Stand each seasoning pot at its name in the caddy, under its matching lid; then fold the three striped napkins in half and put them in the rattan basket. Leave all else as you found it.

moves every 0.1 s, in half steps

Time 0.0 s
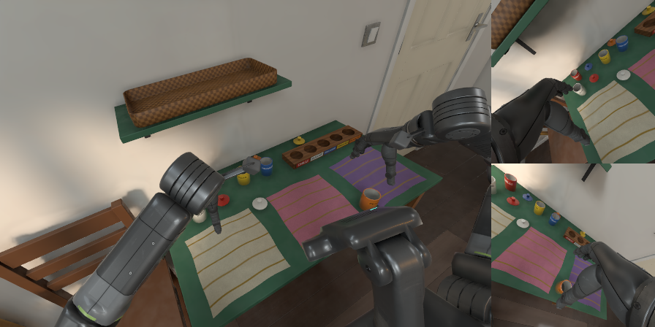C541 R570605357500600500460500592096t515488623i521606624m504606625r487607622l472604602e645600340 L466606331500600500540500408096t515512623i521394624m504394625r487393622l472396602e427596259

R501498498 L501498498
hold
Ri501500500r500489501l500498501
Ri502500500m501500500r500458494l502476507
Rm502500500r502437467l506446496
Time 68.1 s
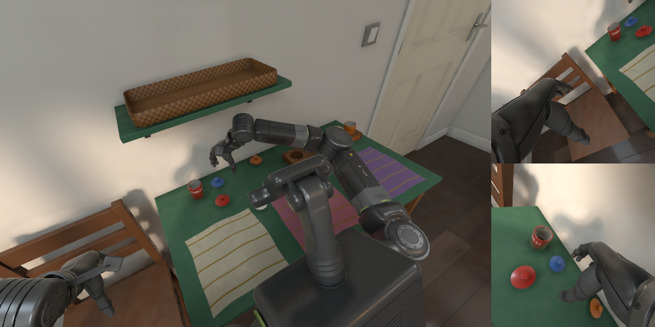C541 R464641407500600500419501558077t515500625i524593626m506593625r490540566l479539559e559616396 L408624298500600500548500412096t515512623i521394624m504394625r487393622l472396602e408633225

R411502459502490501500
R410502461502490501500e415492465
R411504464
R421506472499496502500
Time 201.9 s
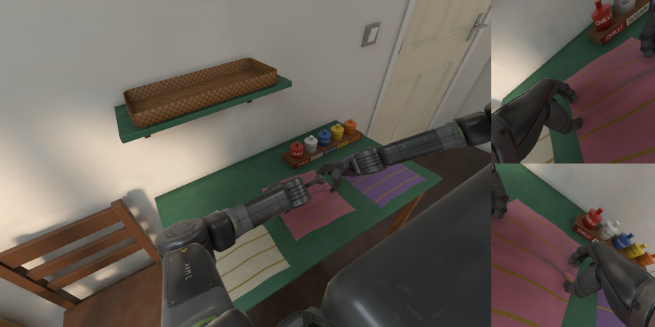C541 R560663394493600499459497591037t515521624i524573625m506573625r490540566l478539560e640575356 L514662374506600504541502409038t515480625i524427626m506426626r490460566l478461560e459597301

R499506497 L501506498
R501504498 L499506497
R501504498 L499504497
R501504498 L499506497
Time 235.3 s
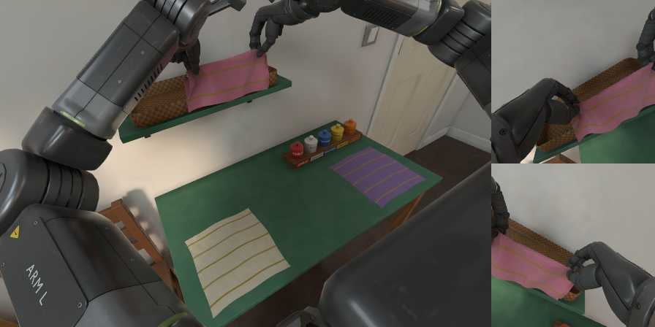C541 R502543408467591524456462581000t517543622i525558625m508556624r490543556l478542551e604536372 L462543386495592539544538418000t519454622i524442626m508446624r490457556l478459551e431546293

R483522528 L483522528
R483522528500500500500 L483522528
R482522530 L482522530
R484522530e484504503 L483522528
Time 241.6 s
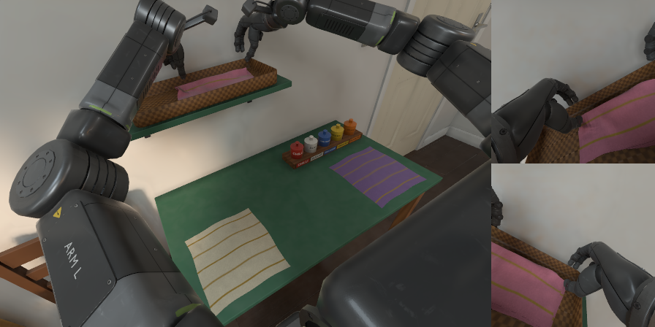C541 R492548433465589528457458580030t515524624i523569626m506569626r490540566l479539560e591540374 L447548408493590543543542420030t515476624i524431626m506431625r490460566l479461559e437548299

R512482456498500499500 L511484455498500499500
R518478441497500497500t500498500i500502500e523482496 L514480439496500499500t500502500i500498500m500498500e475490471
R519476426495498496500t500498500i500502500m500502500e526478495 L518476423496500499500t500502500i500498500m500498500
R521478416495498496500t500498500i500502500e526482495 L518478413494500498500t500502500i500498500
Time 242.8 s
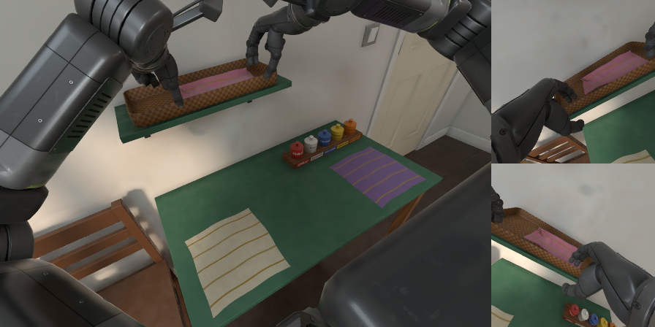C541 R502545383471594517454471584047t515516624i524578626m506578626r490540566l479539560e601532372 L456545358498594533545531416047t515484624i524422626m506422625r490460566l479461559e420547275

R504542420490498492500t500498500i500502500m500502500e485494499 L507542419489502496500t500502500i500498500m500498500
R501554430490498492500t500498500i500502500 L503552429489502496500t500502500i500498500m500498500
R497566439493498491500t500498500m500502500 L498566442489502496500
R494574448493498491500t500498500i500502500 L497574452488504498500t500502500i500498500m500498500
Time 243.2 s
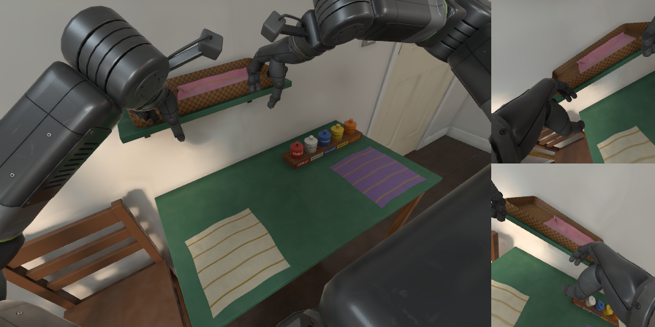C541 R502557369476596512452478585051t515514624i524580626m507580626r490540566l479539560e598533372 L456557345501596527545523414051t515486624i524420626m506420625r490460566l479461559e415552265

R491580462493498491500 L494580464488504498500m500499500
R490586470492496493500t500498500m500501500 L492586469488504498500m500499500e490530452
R489586472492496493500t500499500i500501500 L493586474490504498500t500501500
R489586472495496492500t500499500i500501500m500502500e474532507 L493588474490504498500t500501500i500499500m500499500
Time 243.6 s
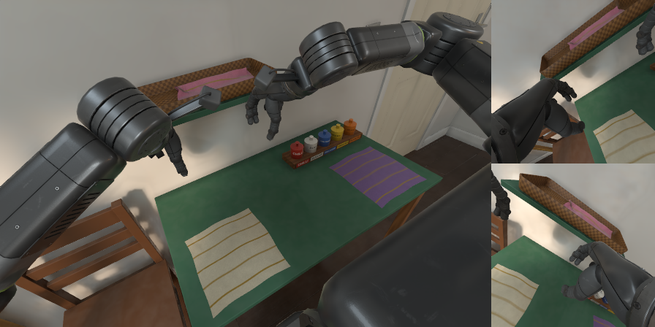C541 R500572364481598507449484585054t515512624i524581626m507581626r490540566l479539560e593539374 L455572339502598520543517411054t515488624i524419626m506419625r490460566l479461559e413559255

R489586472495496492500t500499500e470532506 L493588474490504498500t500501500
R489586472495496492500i500501500e473536505 L493586474490502498500t500501500i500498500m500499500
R491586473494498493500t500499500i500501500e473542505 L493584474490502498500t500501500m500499500
R489584472494498493500t500499500i500502500m500501500e468538501 L492584476490504498500t500502500m500498500
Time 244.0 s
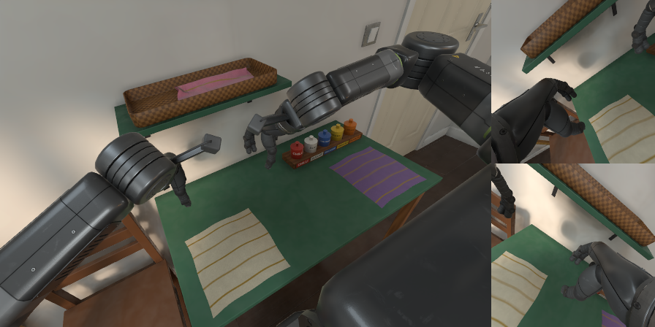C541 R498592357487599502447491584056t515511624i524582626m507583626r490540566l479539560e587547375 L453592333504599512541509409056t515489624i524417626m506417625r490460566l479461559e412566246

R490584475494496493500t500499500 L492586476492504499500m500499500
R490586475494496493500t500499500 L492586476492504499500i500499500m500499500
R492594476495498492500t500499500 L496592477492502499500
R491590478496498492500t500499500m500501500 L495588479492502499500m500499500
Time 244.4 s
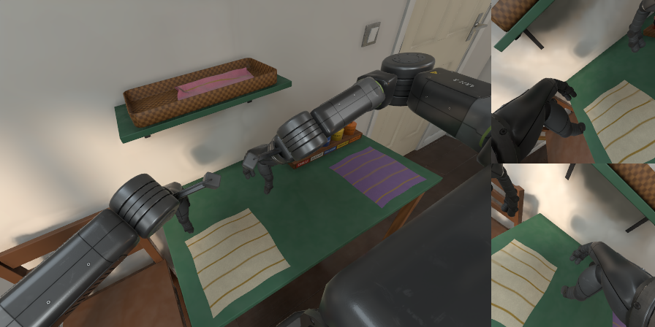C541 R495610352492600498445497583058t515510624i524584626m507583626r490540566l479539560e582556375 L451610329505600506539504408059t515490624i524416626m506416625r490460566l479461559e413570238

R493590478498498495500e472550494 L498590482494502500500
R494590481497498497500e475548493 L498592482496502500500
R496590482499498497500e479548492 L503592486497500501500
R497590486501500496500e479552488 L504590489497500501500
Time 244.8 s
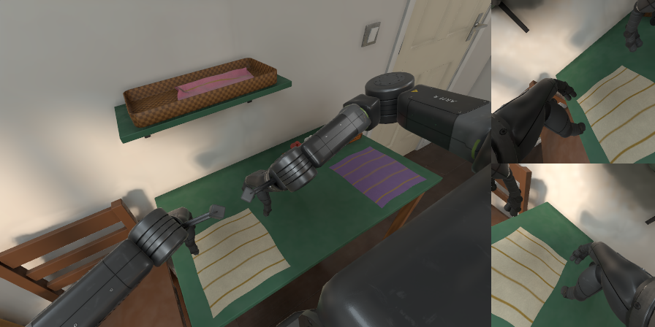C541 R494629348496600497443500582059t515510624i524584626m507584626r490540566l479539560e576566373 L451630325505600503538500408059t515490624i524416626m507416625r490460566l479461559e415576234

R499592487e482556485 L505592491499500504500
R500594489e485556484 L505592491
R500592489503500499500e487552484 L505592491
R501590492e487552482 L505590493499500502500
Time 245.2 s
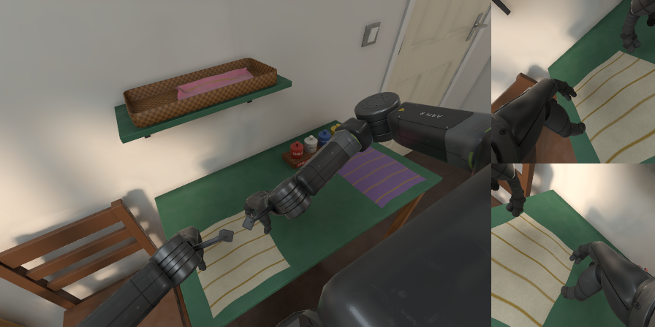C541 R493648346497600498444500583059t515510624i524584626m507584626r490540566l479539560e573577370 L451648324504600502538500407059t515490624i524416626m507416625r490460566l479461559e417583234

R500578494e492546482 L504578495
R501564498500500500500e497536486 L503562497
R501542498 L503542499
R503530499 L503528499
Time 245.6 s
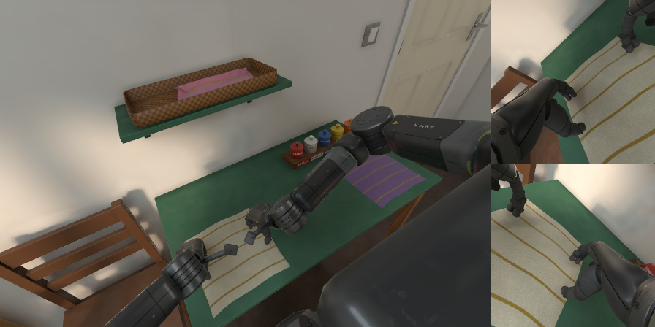C541 R493660346498600498443501582059t515510624i524584626m507584626r490540566l479539560e572585367 L451661323503600502538500407059t515490624i524416626m507416625r490460566l479461559e419589234

R503512499 L502512501
hold
R502498501
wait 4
R504498501 L502498501
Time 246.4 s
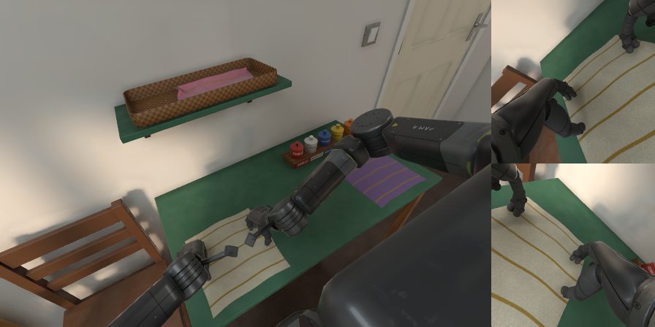C541 R493661346498600498443500582059t515510624i524584626m507584626r490540566l479539560e572586366 L451662323503600502538500407059t515490624i524416626m507416625r490460566l479461559e420590235

hold
L504498501
hold
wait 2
R500500500
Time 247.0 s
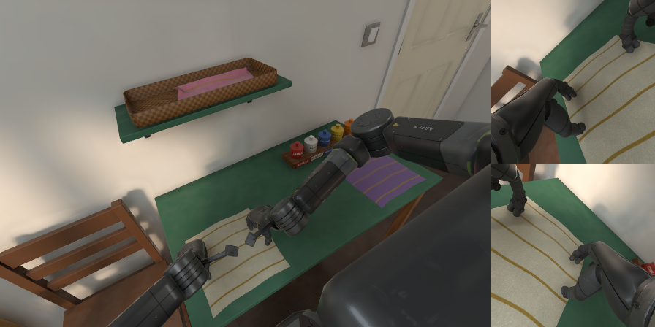C541 R493661346498600498443500582059t515510624i524584626m507584626r490540566l479539560e572586366 L451662324503600502538500408059t515490624i524416626m507416625r490460566l479461559e420590235

R502504501 L502502501
R502506501 L502506501
R503508499 L502510501
R503508499 L503508499
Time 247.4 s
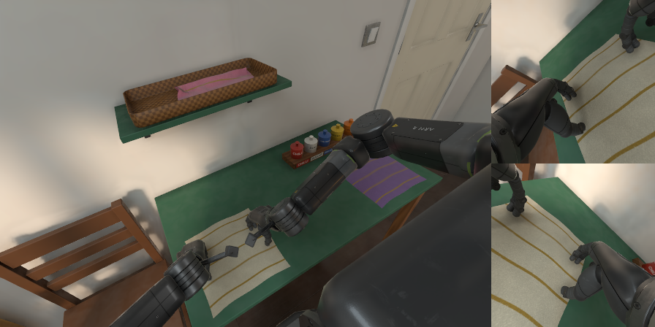C541 R493663346498600498443500582059t515510624i524584626m507584626r490540566l479539560e572587366 L451663324503600502538500408059t515490624i524416626m507416625r490460566l479461559e420591235

R503510499 L503508499
R502510501 L503508499
R503510499 L503510499
R503510499m500501500 L501510498
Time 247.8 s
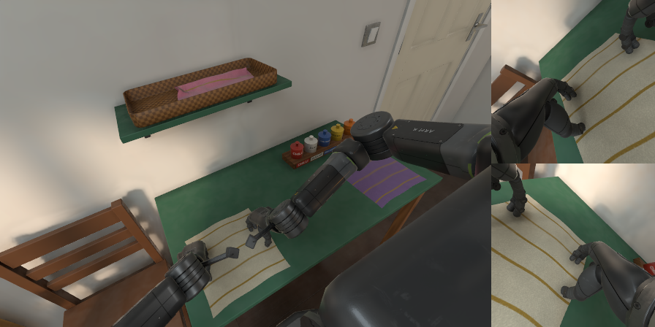C541 R493664346497600499443499582059t515510624i524584626m506583625r490540566l479539560e572588366 L451664324503600502538501407059t514491624i524416626m506416625r490460566l479461559e420591235

hold
Rt501503500i500499500m500499500 L501508498t501498500m500501500
Rt501508500i500497500m500497500r500500498l500501498 Lt501493500i500503500m500503500r500500498l500500499
Rt501510500i500496500m500496500r500500497l501500497 Lt501488500i500505500m500505500r500500497l501500497
R503508499r500500497l501500497 Lm500506500
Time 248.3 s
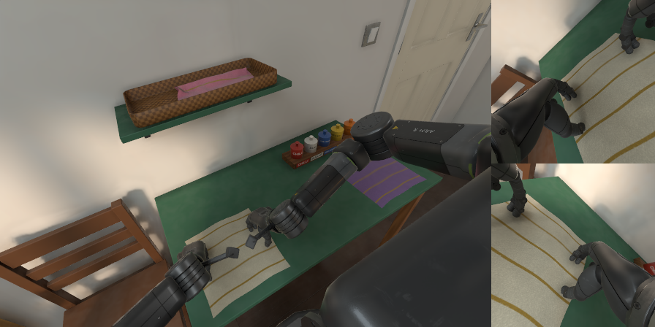C541 R493664346497600498443500582058t514511624i524583626m506583625r490540564l479539558e572588366 L452664324503600502538501407057t514490624i524419626m506416625r491460564l479461558e420591235

Rt501514499i500494500m500493500r500500497l501500497 Lt501482498i499506499m500509499r500500497l501499497
R502506501t502517498i499492499m500492499r500500497 Li499505499r500500497
Rt502521497i499490499m500490499r500500497l500500498 Lt502482497i500506499m500507499l500500498
R503508503i499490499m500492499r500500497l500500498 L496506505t502485499r499500497l500500498
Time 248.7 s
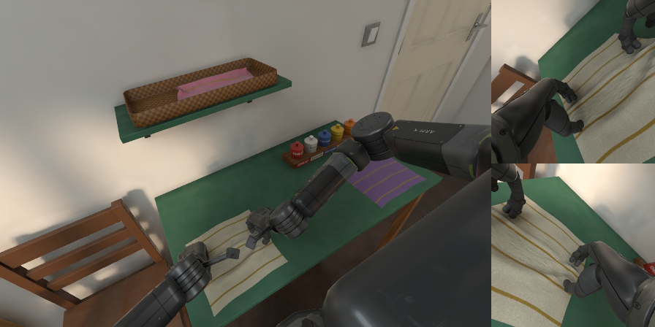C541 R493664346497600498443500582035t516527623i523578625m506575624r490540561l479539555e572588366 L452664323504600501538500407042t514482624i523426625m506424624r491460561l479460555e420591235

R504508501t500505499m500495500l500501498 Lm500504500l500500498
Rt499498501r500501497l500501498 L500504500t501496500r500499497l500499498
R505510498t499496502i500494500m500499501 Lt500497500
Rt499495502r499502499l500501499 Lt500498500i500500501m500501501r500498499
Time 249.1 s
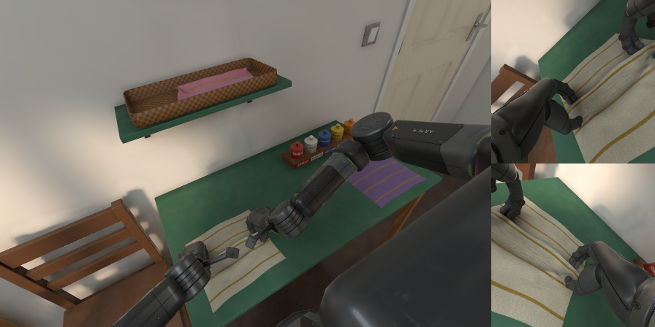C541 R493664346497600499443499582027t516531623i523576625m506570624r491541558l479540552e572588366 L452664323504600501538500407033t515477624i523428624m506428624r490459558l479459552e420591235

Ri500495500m500501501r499501501l500501501 L499506502t500499500m500500501r500499501l500500501
Rt499493501i500497500m500503501r500499502l500500502 Lt500501501i500499501m500499501r500501502l500500503
Rt499490501i500499500m500505501r500499505l500499505 L500508500t500503500i500497500m500497500r500501506l500501503
R508508496t499489501m500505501l500499503 Lt500504500m500496500r500501504l500502506
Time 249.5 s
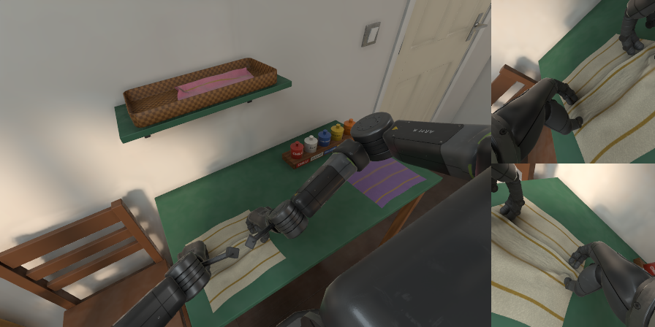C541 R493664346496600499444499583032t516527623i524576626m506571625r490541561l478540555e572588366 L452664324503600502538500407036t515478624i523427625m506428624r490460562l478460555e420591235

Rt499489501i500499500m500505501r500500503 Lt500504500m500496501r500500503
Rt499490501m500505501r500500502l500500502 Lt500505501i500498500r500500502l501501503
R504510500t499491501m500505501r500500502 Li501497500m500497501r500500502
Rt500491501m500505501r500500502 Lt500505501m500496501r500500502
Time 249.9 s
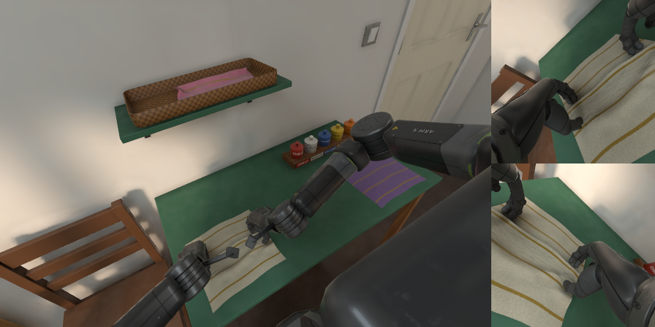C541 R493664346497600499444499583038t515522624i524576626m506573625r490541564l478540558e572588366 L452664324503600502538501407038t515479624i524424625m506427625r490460565l479461559e420592235

Rt500496501i500496500m500502501r500500502l501499502 Lt500501501i500500501m500499501
R505508498t500501500i500497499m500499500 Lt501496500i499503500m500502500r499500500l500499499
Rt500506499i500496499m500497499r500500498l501500499 Lt501491498i499506499m500504499r500500497l500500497
Rt500506499r500500497l501500497 L501508498t501490498i499506499m500505499r500500497
Rt501510498i499496499m500495499r500500497 Lt501486497i500506499m500507499r500500497l501500497
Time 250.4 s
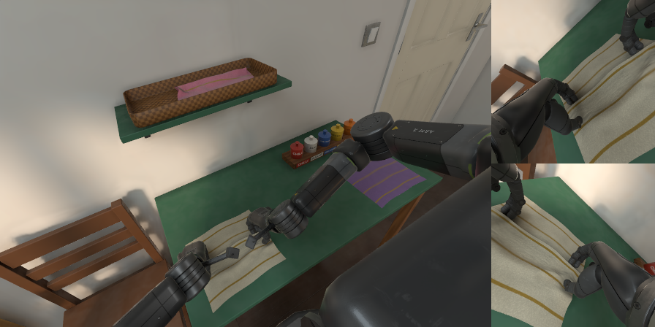C541 R493664346497600498443500582034t515524623i524573625m506572624r490540563l479539557e572588366 L452664323503600502538500407032t515476623i523429625m506429624r490460563l479461557e420592235

R504508501t501513497i499494499m500493499r500500497l500500498 Lr500500497
Rt502520495i499490498m500492498r500500497l500500498 Lt501487497i500507499m500507499l501499498
Rt501515496i499490499m500492498l501501498 Lt501494499r500500497l500500498
Rt500507498m500495499r500501497l501501498 L501506496t499513504i500497502m500497502r500500505l500500504
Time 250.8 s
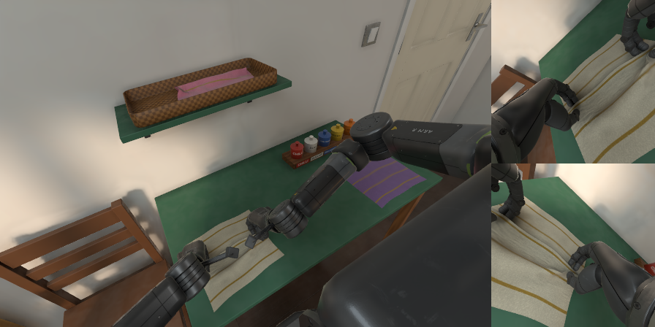C541 R492664347497600498443499582009t517542619i523569624m506563622r490540560l479539555e572588366 L451664324503600503538501407011t516461620i523434624m506436623r490460560l479461554e421592235

R503498499500500500500t500500501i499492499l500501498 L503498499500500500500m500494503
Rt500499501m500498501r500501497l500500498 Li501495502m500492503r499499504l500500504
Rt500501500i500494499m500498500l500501498 Lt499508501m500494502r500500502
Rt500503500i500496500m500497500r499501498 Lt500506501i500499500r500500501l500500501
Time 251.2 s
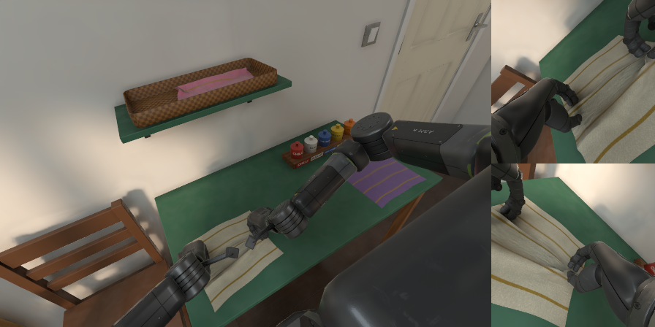C541 R493664346497600499443499582003t517543620i523561623m506560623r490541557l479540552e572588365 L451664324503600503538502407027t515473624i524430626m506431625r490460565l479461559e421592235

Rl500501499 Lt500506500i500500499m500495501
Rt500500501r500501499
Rt499498501i500499500m500499501r500501499 Lt500505500
Rt499496502i500500501m500500502 Li500501500
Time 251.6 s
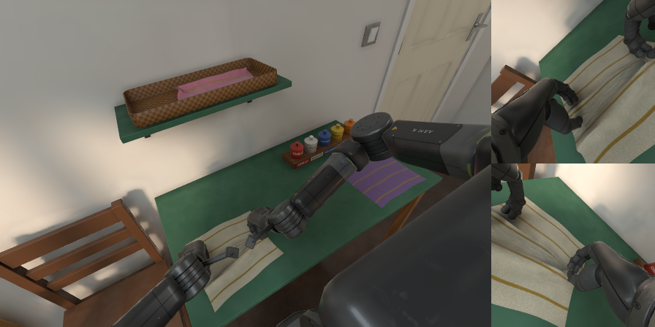C541 R493664346497600498443500582000t516543621i523559624m506558623r490542556l478541551e572588365 L451664324503600503538501407031t515477624i524430625m506430625r490460566l479461560e421592235

Rt499495502i501501501m500501501r500500501 Lt500503501
Rm500501501r500500502l500500501 Lt500502501
Rt500497502r500499503l500499503
Rt500497501m500501501r500499503l501499503 L500498500t500501501
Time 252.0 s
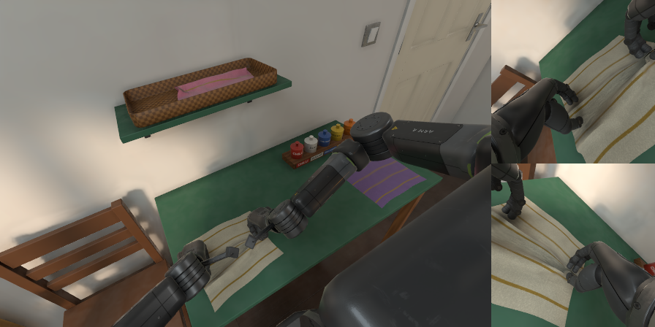C541 R493664346497600498443500582006t515538623i523560625m506558624r490542558l478541552e572588366 L451664324503600503538501407033t515477624i524431625m506429625r490460566l479461560e421592235

Rr500499504l501499503 L500492500497500501500t500504501i500497500m500495501
Rl501499503 L502486501t500504500
Rt500498501r500499503 L502482501497500501500t500500499i500498500m500500499
Rl500500502 L504486500t500502499i500496500m500499499
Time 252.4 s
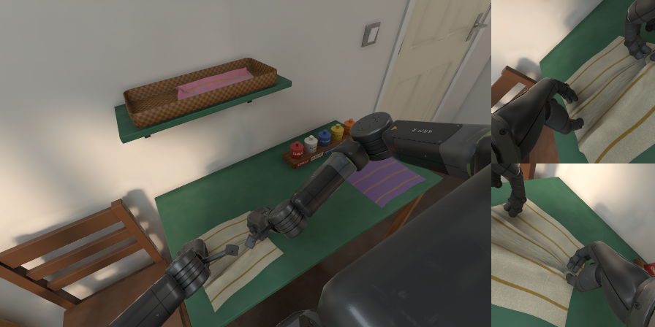C541 R493664346497600498443500582007t515537623i524560625m506558624r490541562l479540556e572588366 L451662324503600501538500407039t515480625i524428625m506425626r490460566l479461560e420591235

Ri500501501r500500502 L506492496t500500499i500498500m500501499
Rl500500501 L507494494t500505500i500494500m500496500
Rr500500501l500500501 L507496494t500502500i500498500m500499500
L506496496t500507500i500493500m500494500
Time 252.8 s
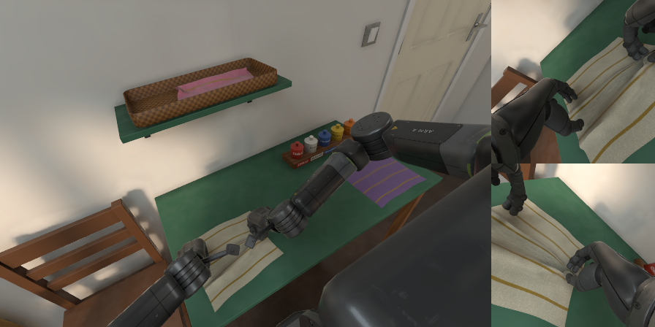C541 R493664346497600498443500582007t515537624i524560625m506559625r490541564l479540557e572588366 L452661323503600501538500407044t515483624i524424625m506423625r490460566l479461560e420590235

Rr500500501 L506496496t500501500i500499500m500499500
L506496496t500506500i500494500m500494500
L506500496t500501500i500499500m500499500
Rl500499501 L506502496t500506500i500494500m500494500
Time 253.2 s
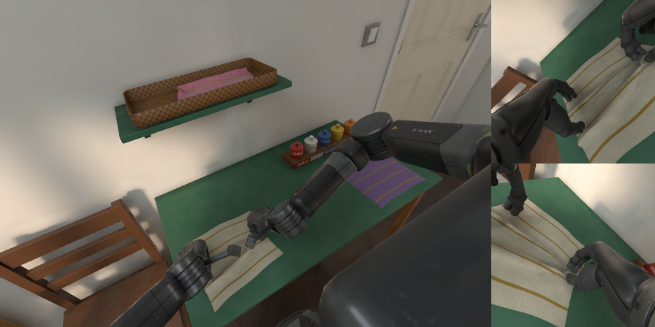C541 R493664346497600498443499582007t515537624i523560625m506559625r490541565l478540558e572588366 L453660323503600501538500407054t515488624i524419625m506419625r490460566l479461560e420591235

L506502496
L505500498m500496500
hold
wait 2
L502500501
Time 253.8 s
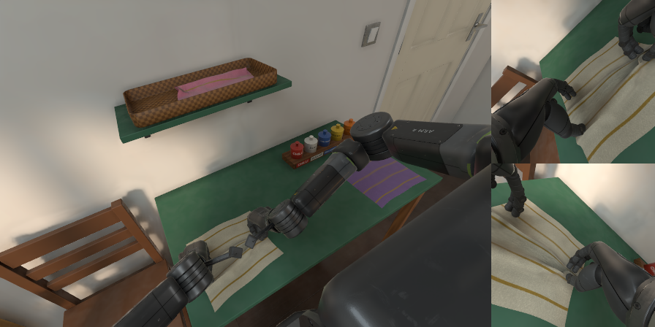C541 R493664346497600498443499582007t515537624i523560625m506559625r490541565l478539559e572588366 L454661322503600501538500407063t515492624i524414625m506414625r490460566l479461560e420591234

R502504501t500498501r500500501 L502502501
R502506501t500497501i501500500m500501501 L503506499
Ri501500500l501500501 L503508499
Rt500496500 L502508501
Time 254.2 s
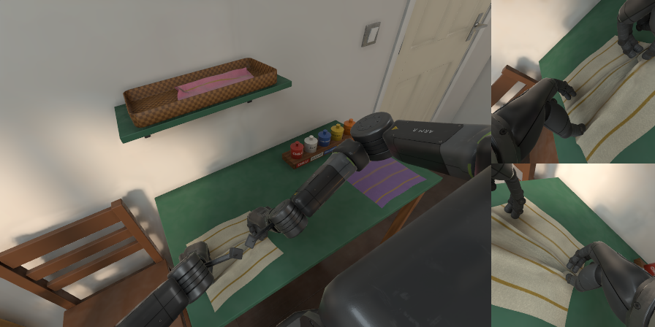C541 R492664347497600498443499582007t515537624i524560625m506558625r490541566l479539559e572588366 L454662322503600501538500407063t515492624i524414625m506414625r490460566l479461560e421591234

Ri499500500m500502500 L501506503
Rt500495501m500503501 L502506501
L502506501
R505506498t500495501i500501500m500503501 L502506501
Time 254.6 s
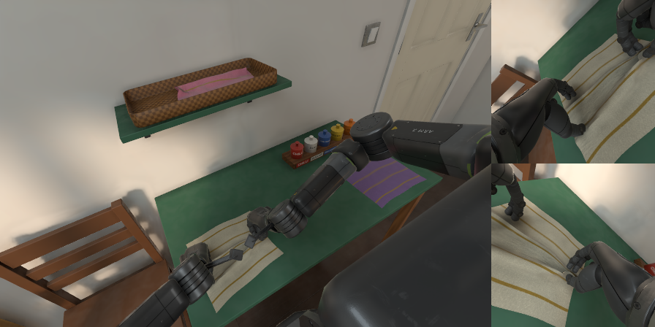C541 R492664347497600499443499582008t515536624i523559625m506559625r490541566l479539560e572588366 L454664322503600501538500407063t515492624i524414625m506414625r490460566l479461560e421592234

L503508499
Rt500494502i500501501m501504502 L503508499t500499500i500501500m500501500
R504508500t500494502
Rt500498501m500501501 Lt501498500
Rt500503499i500498499m500498499r500500498l500501498 L501506498t501492500i500503500m500503500r500500499l500500499
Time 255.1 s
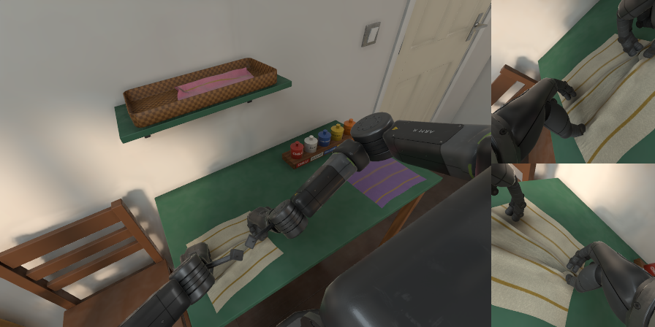C541 R492664346496600499443499582009t515536624i523560626m506559625r490541566l479539560e572588365 L454664322502600502538501407063t514492624i524415625m506415625r490460566l479461560e421592235

R504508500r500500497l500500497 Lt501485500i499506500m500506500r500500497l500500497
R504506500t500501500m500499500 Lt501480499i499508500m500509500l501500497
Ri500499500r500500498l500500498 Lt502476497i499509499m500511499r500500497
R502506501t500499501l500501500 L500506500t502480497i500508499m500510499r500500497l501499498
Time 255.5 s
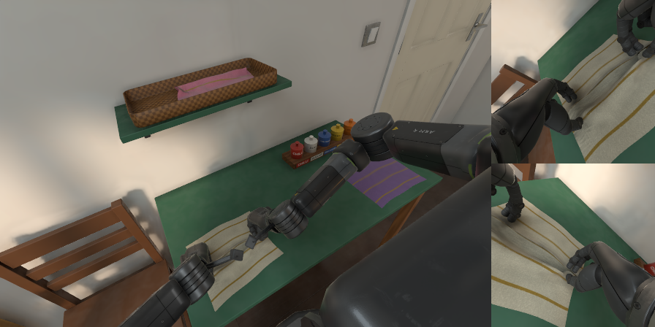C541 R493664346496600499443499582008t515537624i524560625m506558625r490541562l479539556e572588365 L454664322503600501538500407035t516473623i523423625m506424624r490460562l479461556e421592235

R502508501r500500501 Lt501489498i500507499m500508499r500500497l500500498
Rt500499500 Lt500500501i500506500r500500497l500500498
Rl500500501 Lt499504501i500505500m500502500r500500497l500500498
R504506500 L501506496t499504501m500500501r500499498l500499498
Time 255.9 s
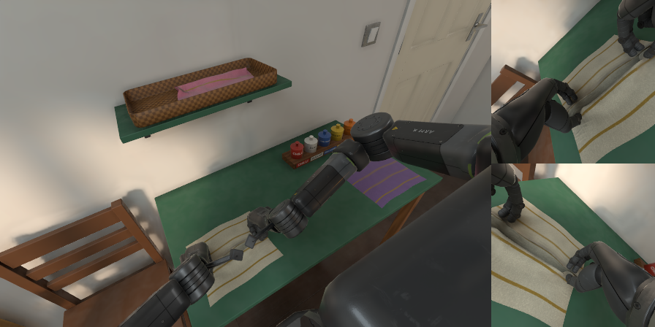C541 R492664346497600498443499582008t515536624i524559625m506558625r490541564l479540557e572588365 L453664322502600502538501407029t516471623i523425625m506429624r491460559l479460553e421593235

Rr500500501 L503508497t499504501
Lt500503501i500504500r499498501l500499501
Rl500500501 Lt500503501i500503500r499499501l500500501
Lt500506501i500501500m500497501r500500503l500500502
R503508499 Lt500509501i500498500m500495501r500500504
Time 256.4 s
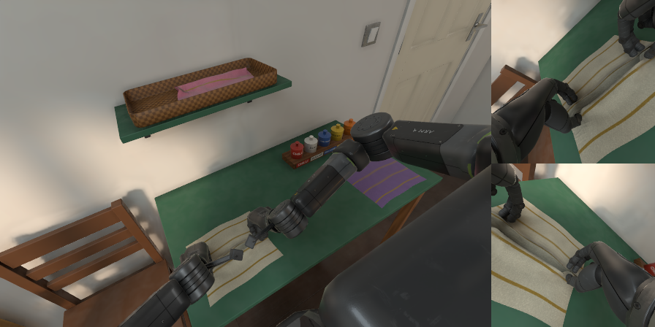C541 R492664346496600499443499582008t515536624i524559625m506558625r490541564l478540558e572588365 L453664323502600502538501407030t515472623i523426625m506429624r490458559l478459554e421593235

Lt500511501i500497500m500494501r500500504l501502504
Lt500512501m500494501r500499503
R504506500 Lt500512501m501494501r500500502l500501504
Rr500500501 L501506496t500512501i501498500m501494501l500500502
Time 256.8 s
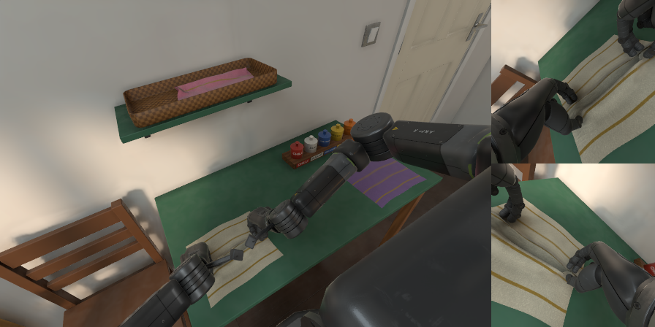C541 R492664346496600499443499582008t515536624i524559625m506558625r490541565l478540559e572588365 L454664322502600502538501407037t515477623i523424625m506426625r490458564l479461558e421593235

Lt500512501m501494501r500501501
R503508499 Lt500510501i501500500m500496501r500501501
Lt499506501i500499500r500501501
L501508496t500497500i499502500m500501500
R504506500 Lt500491499i499504500m500504500r500500497l501499498
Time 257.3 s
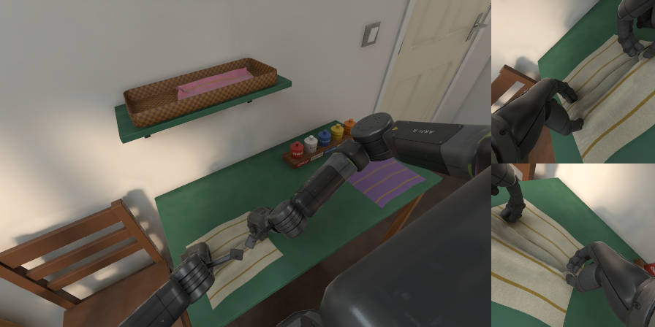C541 R492664346496600499443499582008t515536624i524559625m506558625r490541565l478540559e572588365 L454664322503600501538500407042t515481624i524423625m506424625r490460566l479461559e421592235

Lt501486498i499507500m500506499
Lt501481496i499508499m499509498r500500497l501500497
L501506496t502481495i499510498m499511497r500500497l500500498
R503508499 Lt501490498m500507499l500500498
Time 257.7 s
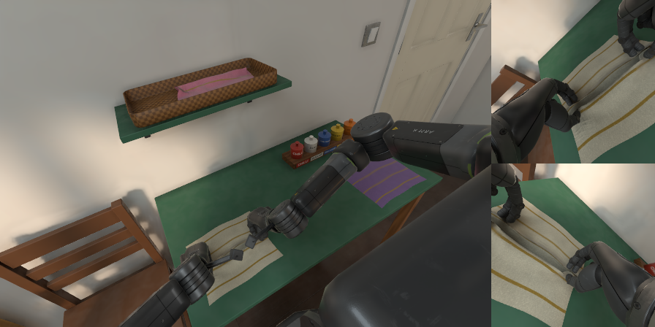C541 R492664346496600499443499582008t515536624i524559625m506558625r490541565l478540559e572588365 L454664323503600502538501407017t516463620i523428625m506433623r490460562l479461556e421593235

L502506494t500497500r500500497l500500498
L501506496t499503502i500505500m500501501l500499498
R504506500 L501508496t499505502m500500501r500499497l500499498
Lt499506502i500503500m500499501l500499498
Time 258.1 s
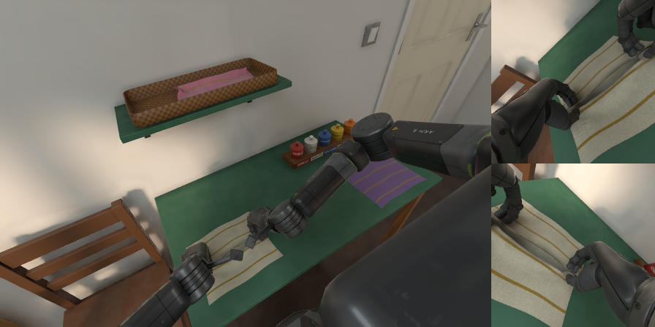C541 R492664346496600499443499582008t515536624i524559625m506558625r490541565l478540559e572588365 L453664323502600502538501407013t516462621i523432625m506436623r490459559l479460554e421593234

Lm500499501
Lt499505501i500502500m500499501r500500502l501500501
Lt500504502i500498501m500498502r500501508l501502507
R503508499 Lt500499500i500501500m500500501r500501506l500501505
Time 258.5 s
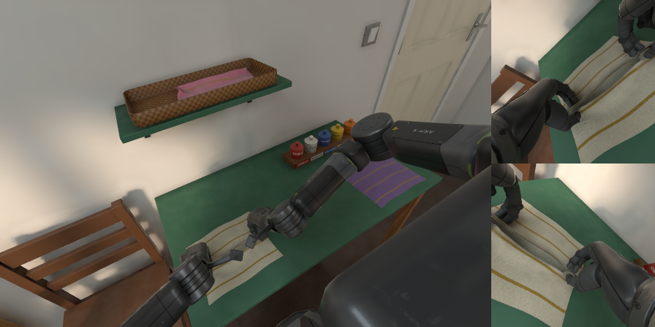C541 R492664346496600499443499582008t515536624i524559625m506558625r490541565l478540559e572588365 L453664323503600503538501407018t515467623i523432625m506436624r490459559l479460554e421593234

Lt501493499i500503500m500502500r500499501l500500501
L501508496t501488496i500507498m500506498r500500497l500500497
Lt502484494i499509498m500508497r500500497l501500498
R504506500 Lt501486494i499511497m500508497r499500497l501499498
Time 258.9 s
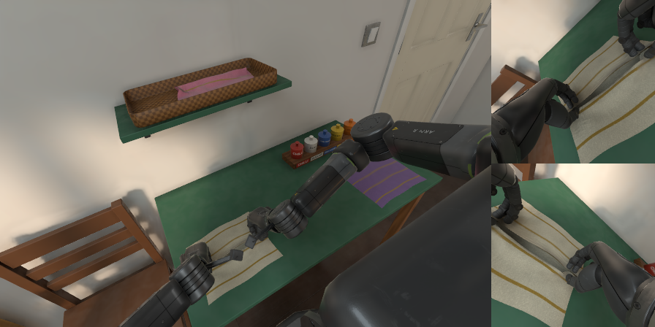C541 R492664346496600499443499582008t515536624i524559625m506558625r490541565l478540559e572588365 L453664323502600502538501407003t517455620i523433624m506441623r491460561l479461555e421593234

L504506495t501487495i499513497m500507498r499500497l500499498
Li499511497r500499497l500500498
Rt500503500i500498500m500499500 L502506494t501490495i498511497m499507497l500500498
Rt501507498i499496499m500497499r500500498l501500498 L502508494t500490495i498511497m499508497r500499498l500499498
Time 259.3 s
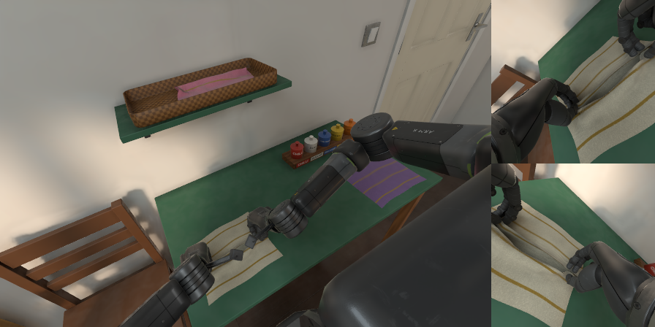C541 R492664346496600499443499582008t515536624i524559625m506558625r490541565l478540559e572588365 L453664323503600502538501407000t518449618i523437624m506443623r490459558l479460553e421593235

Rt501512496i499493498m500495498r500500497 Lt501489494i498513496m499508496
Rt501515495i498491497m499494497l501500498 L502508494t501488494m500508496r500499499l500499499
Rt502516493i498489496m499492496r500500497l500500498
R505508498t503522489i497486494m499489494l500500498 Lt501487494i499513496m500508497r500499499
